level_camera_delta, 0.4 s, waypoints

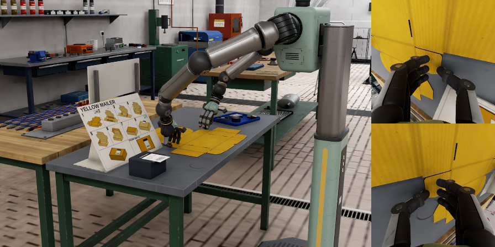R 113 636 2485, -36 84 -40, -36 -52 -77, 14, tips 0 -16 144, 23 15 147, 0 15 147, -23 16 147. L -67 636 2155, 14 85 51, -47 52 -72, 15, tips 0 17 144, 23 -16 147, 0 -16 146, -23 -16 146. Base. Camera 661, 0 24 97, 100 0 0

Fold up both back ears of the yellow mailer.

R498500496496499502504t500496502i500500500m500500500r500500500 L502500503504501498503t500503502i500500501m500500501r500500500 B500500500
